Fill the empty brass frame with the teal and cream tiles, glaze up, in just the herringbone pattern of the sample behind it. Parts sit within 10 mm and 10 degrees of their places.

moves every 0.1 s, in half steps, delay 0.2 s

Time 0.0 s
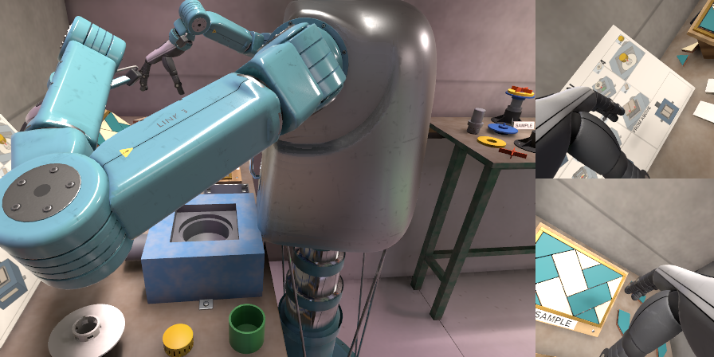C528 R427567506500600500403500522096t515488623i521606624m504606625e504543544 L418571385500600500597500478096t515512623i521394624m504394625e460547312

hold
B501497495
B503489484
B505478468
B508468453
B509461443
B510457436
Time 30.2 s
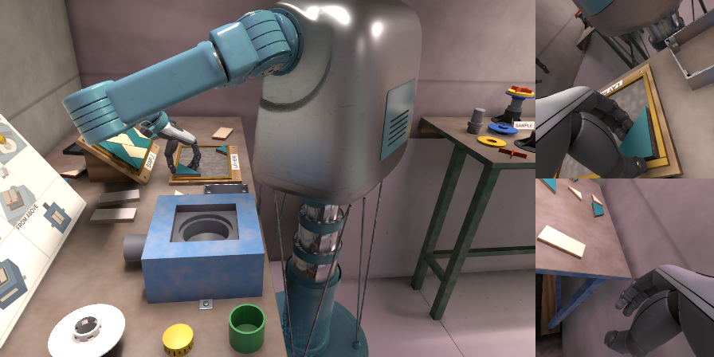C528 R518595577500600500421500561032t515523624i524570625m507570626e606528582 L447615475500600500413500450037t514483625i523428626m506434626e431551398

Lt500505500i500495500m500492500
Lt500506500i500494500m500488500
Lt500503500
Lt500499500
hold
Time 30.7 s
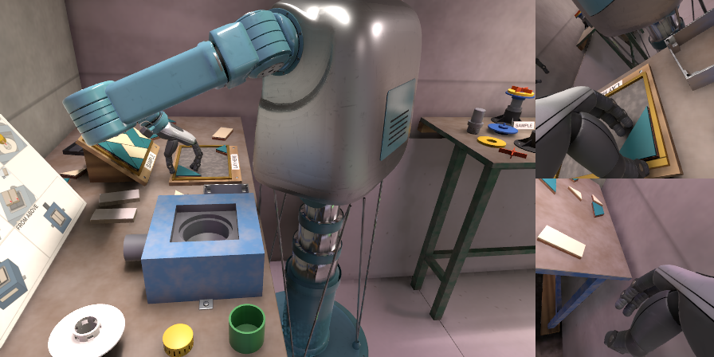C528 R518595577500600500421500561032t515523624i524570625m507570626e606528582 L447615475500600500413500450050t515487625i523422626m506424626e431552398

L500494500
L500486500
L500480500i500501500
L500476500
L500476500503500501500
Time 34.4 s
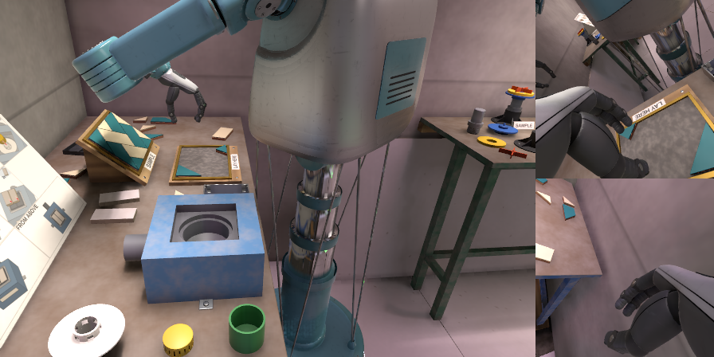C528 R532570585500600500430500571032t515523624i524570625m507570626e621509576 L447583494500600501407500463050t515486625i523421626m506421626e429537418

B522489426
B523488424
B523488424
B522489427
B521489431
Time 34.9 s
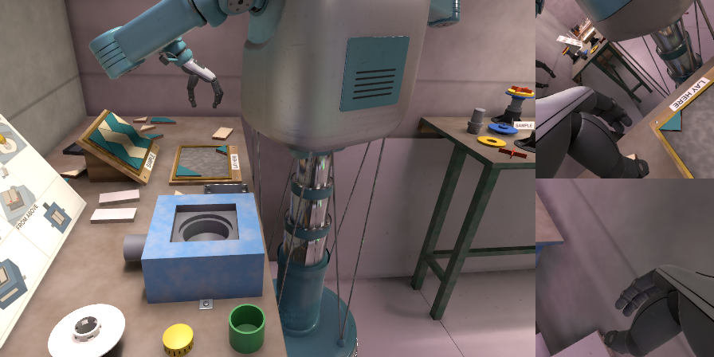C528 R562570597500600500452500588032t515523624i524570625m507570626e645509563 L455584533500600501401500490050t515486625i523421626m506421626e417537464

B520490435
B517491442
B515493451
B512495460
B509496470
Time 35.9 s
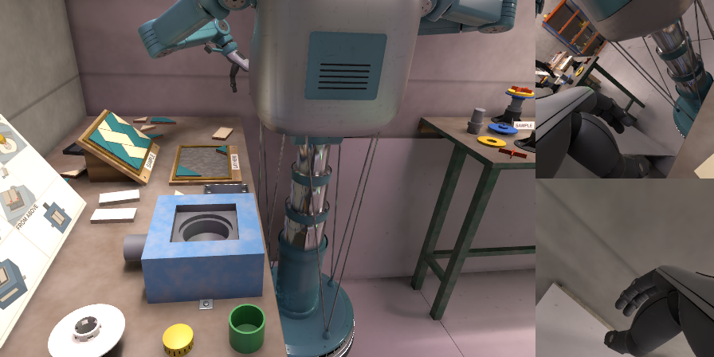C528 R604570598500600500486500599032t515523624i524570625m507570626e670509537 L482584577500600501403500526050t515486625i523421626m506421626e421537527

hold
L483502502500488500500t500498500i500503500m500503500
L460506504500474500500t501496499i500503499m500502499
L434510506500458500500t501492499i500505499m500504499
L415514508498444501500t500499500i500501500m500501500
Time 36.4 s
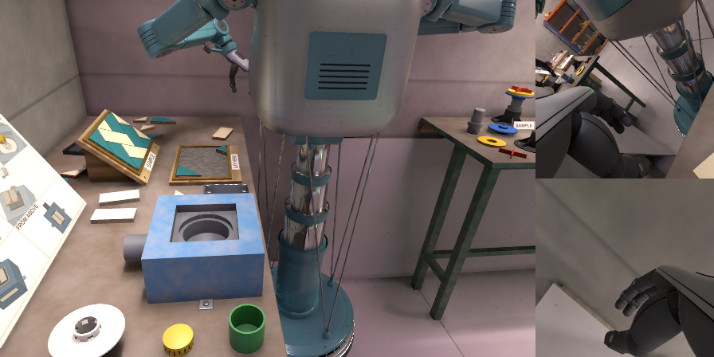C528 R604570598500600500486500599032t515523624i524570625m507570626e670509537 L480584577500600501403500523049t515485625i523422626m506421626e421536525

L405514511498436501500
L402516510500434500500
L402518510500434500500t500501500
L401518511500434500500
L402518510500436500500
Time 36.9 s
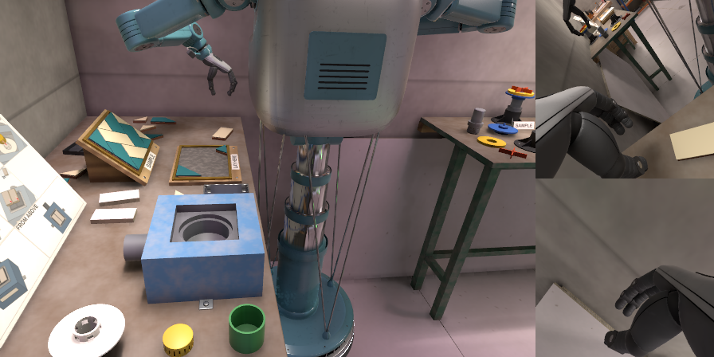C528 R604570598500600500486500599032t515523624i524570625m507570626e670509537 L459587579500600500404500473044t515483624i523424626m506424625e412529510

L402520508501436502500
L402522510501434502500
L402524510502434499500
L402526510502436499500
L402526510501436502500
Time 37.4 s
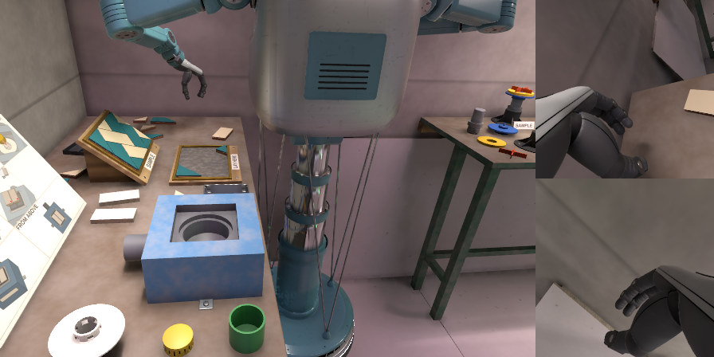C528 R604570598500600500486500599032t515523624i524570625m507570626e670509537 L432592582500600499436500423044t515483624i523424626m506424625e407521499

L404528509499436503500
L404528509501434502500
L405530511500434500500
L405532511500436500500
L405532511501436502500e511532523
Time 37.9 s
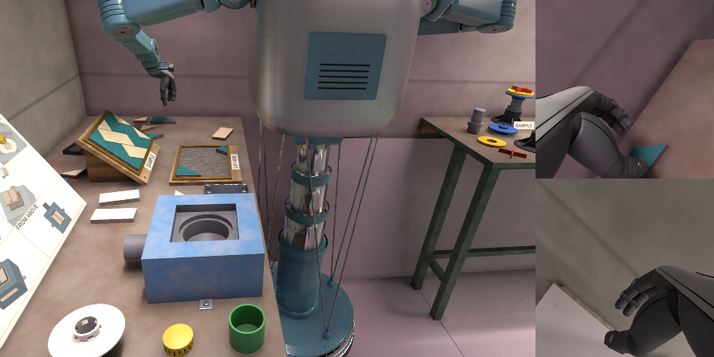C528 R604570598500600500486500599032t515523624i524570625m507570626e670509537 L406599585500600500491500400044t515483624i523424626m506424625e407520497

L409530509499440503500
L428524508499452503500
L452520506498466501500
L475510503500482500500
hold
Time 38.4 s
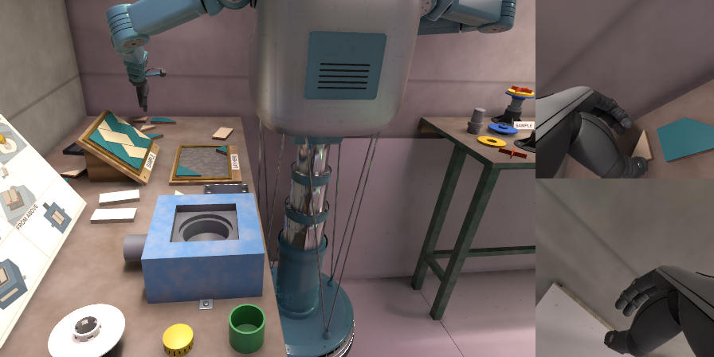C528 R604570598500600500486500599032t515523624i524570625m507570626e670509537 L383607588501600500544500410044t515483624i523424626m506424625e410528502

hold
L501500502499500503500
hold
L501500502500500500500
hold
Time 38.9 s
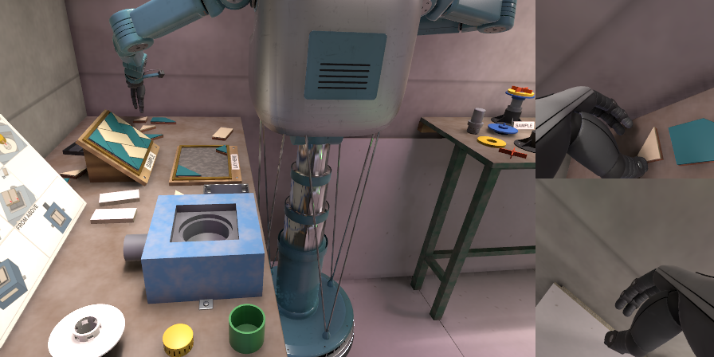C528 R604570598500600500486500599032t515523624i524570625m507570626e670509537 L380608588500600500551500414044t515483624i523424626m506424625e411530504

L500504500
L500520500
L503536501500502500500
L502544499
L500542500t500497500i500503500m500503500
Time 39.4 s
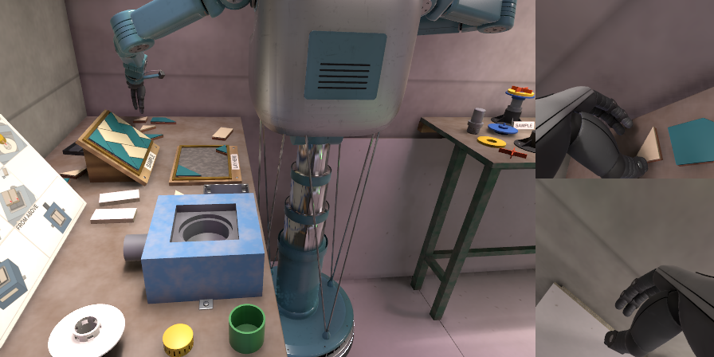C528 R604570598500600500486500599032t515523624i524570625m507570626e670509537 L380610588500600500551500414044t515483624i523424626m506424625e412531505

L500532500t500495500i500506500m500505500
L500518500m500505500
L500508500t500496500i500506500m500505500
Lt500496500i500506500m500505500
Li500506500m500505500
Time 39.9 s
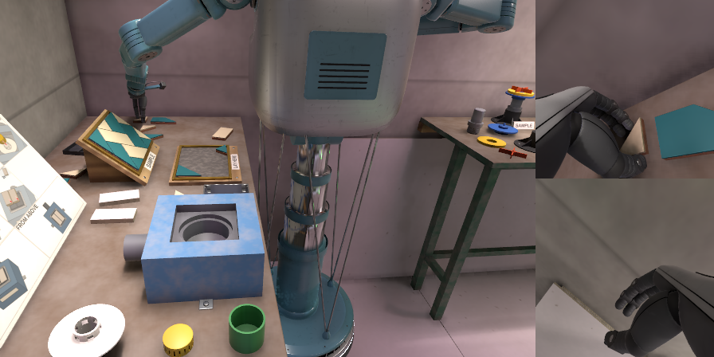C528 R604570598500600500486500599032t515523624i524570625m507570626e670509537 L380619588500600500550500414035t515479624i523429626m506428625e415536508

Lt500501500i500501500m500505500
Lm500505500
Li500500499m500505500
Lm500505500
Lm500506500
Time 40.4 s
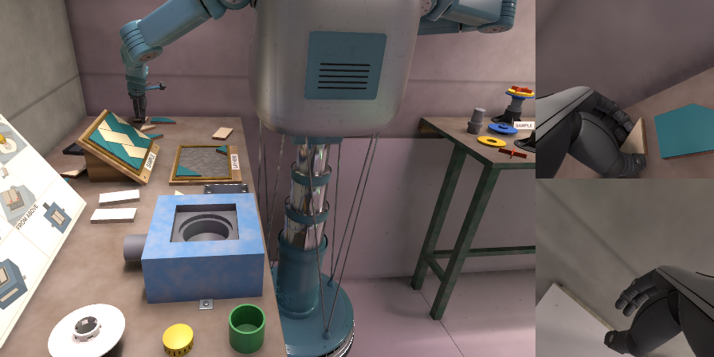C528 R604570598500600500486500599032t515523624i524570625m507570626e670509537 L380619588500600500550500414030t515479624i524432626m506436626e415537508

Lm500506500
Lt500496500i500501500m500501499
Lt500491498i500503499m500501498
Lt500491499
hold
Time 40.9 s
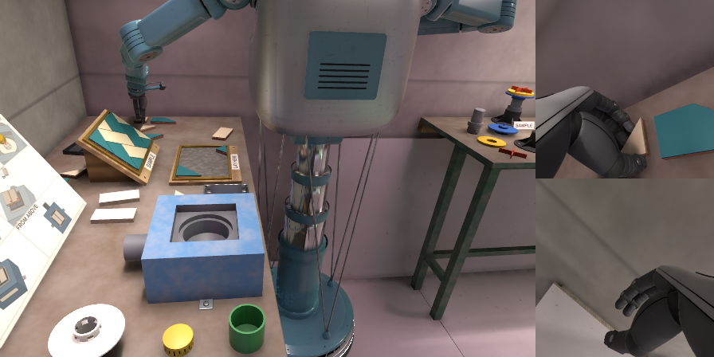C528 R604570598500600500486500599032t515523624i524570625m507570626e670509537 L380619588500600500550500414027t515479624i524433625m506442626e415537508

L500496500t501493499i499504500m500504499
L500492500t501492498i499504499
L500482500t501491498i499506499m500506498
L500472500t501490498
L511466495500504500500i500506499
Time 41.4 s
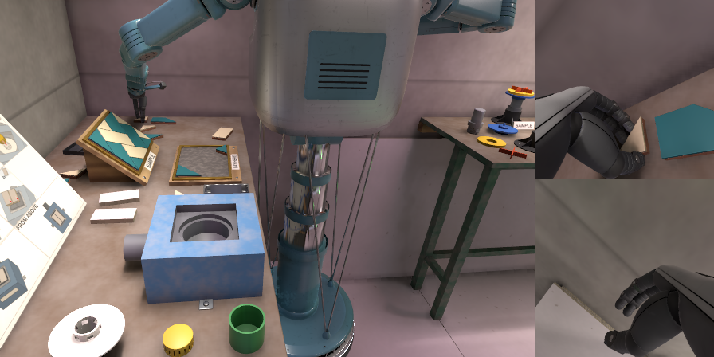C528 R604570598500600500486500599032t515523624i524570625m507570626e670509537 L380618588500600500550500414024t515476624i524433625m506441625e415536508

L530464488500508500500t501489498
L555466475500514500500
L580470463500520500500
L597476452499526498500t501488497i499506498m499506497
L605486446499528498500t501487497i499507498m499507497
